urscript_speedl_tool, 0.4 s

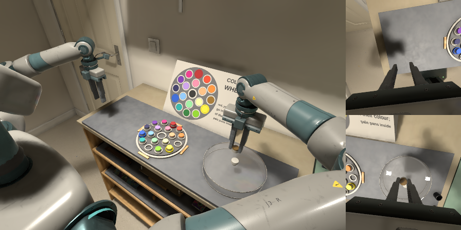R 233 542 506, 1 100 0, 81 -1 -59, 25. L -377 518 827, 0 100 0, 81 0 -58, 44. Base. Camera 664, -1 61 80, 100 1 0

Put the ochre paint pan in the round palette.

speedl(in_tool([-0.045, -0.227, 0.045, 0.00, 0.00, 0.00]), a=5) # right
rq_move(255) # right
speedl(in_tool([0.000, -0.001, 0.000, 0.00, 0.00, 0.00]), a=5) # left
rq_move(168) # left
set_base([0.000, 0.000, 0.000])
